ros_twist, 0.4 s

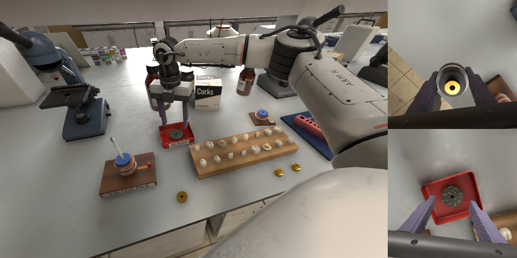R 554 -217 70, 0 0 -100, -66 -75 0, 72. L 508 251 202, 0 0 -100, 67 -74 0, 56. Base. Head -32 43. Camera 141 -44 452, 62 -39 -68, -53 -85 0

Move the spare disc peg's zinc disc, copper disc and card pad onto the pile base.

right_twist: {linear: {x: -0.037, y: -0.126, z: 0.092}, angular: {x: 0.00, y: -0.01, z: -0.26}}
right_gripper: {position: 0.072}
left_twist: {linear: {x: 0.000, y: 0.000, z: 0.000}, angular: {x: 0.00, y: 0.00, z: 0.00}}
left_gripper: {position: 0.046}
cmd_vel: {linear: {x: 0.000, y: 0.000}, angular: {z: 0.000}}
head: {pan: 0.00, tilt: 0.00}
